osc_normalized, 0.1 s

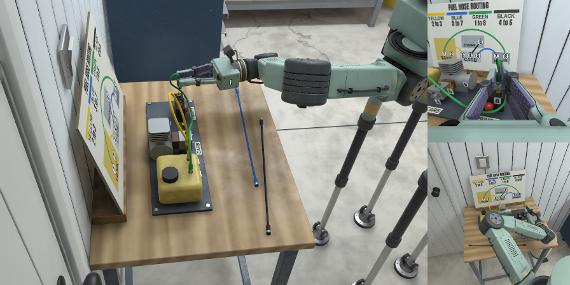R 702 -294 110, 99 -14 -2, -14 -99 0, 9. Base. Camera 1091 602 845, -34 -62 -70, -90 44 5

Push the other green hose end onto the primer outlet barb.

[0.000, 0.000, 0.000, 0.000, 0.000, 0.000, 1.00, 0.000, 0.000, 0.000]
